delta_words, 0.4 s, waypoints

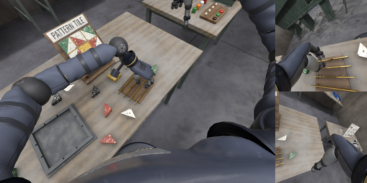R 163 286 496, 0 100 0, -24 0 97, 96, tips 15 -12 123, 21 106 124, 4 106 125, -13 107 122, -28 104 102. L 25 532 330, 0 100 -1, -97 0 26, 13, tips 15 -32 125, 24 -61 125, 6 -61 126, -10 -40 66, -21 -40 59. Base. Camera 610, 0 88 48, 100 0 0

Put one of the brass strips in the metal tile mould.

R right 0 L right 17 down 32 away 2 tipaway 1 cw 20 open 1t500500500i500500500m500500500r500500500l500500500 B500500500
